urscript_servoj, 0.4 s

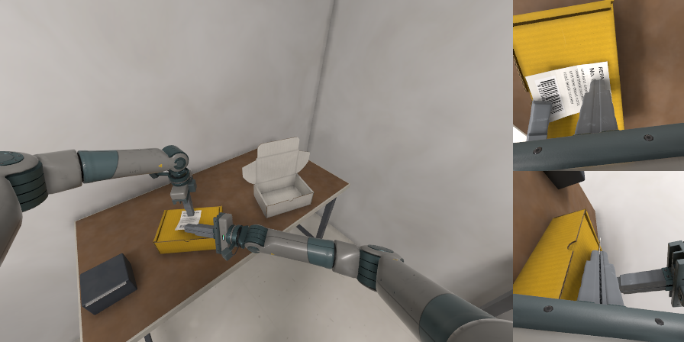R joints 45 18 -78 92 -141 7 121, 599 201 103, 35 92 -17, 43 1 90, 0. L joints 89 31 -109 82 -88 70 -39, 684 213 89, 0 0 -100, 100 2 0, 0. Torso joints 816. Base. Camera 141 -6 704, 79 -6 -61, -8 -100 0
servoj([0.7779, 0.3189, -1.3602, 1.6025, -2.4534, 0.1236, 2.1116]) # right
rq_move(255) # right
servoj([1.5506, 0.5470, -1.9045, 1.4254, -1.5382, 1.2248, -0.6766]) # left
rq_move(255) # left
set_torso([0.816])
set_base([0.000, 0.000, 0.0000])

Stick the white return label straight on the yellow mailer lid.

servoj([0.7788, 0.3192, -1.3586, 1.6051, -2.4519, 0.1275, 2.1121]) # right
rq_move(229) # right
servoj([1.5421, 0.5436, -1.9059, 1.4156, -1.5379, 1.2195, -0.6822]) # left
rq_move(254) # left
set_base([0.000, 0.000, 0.0001])
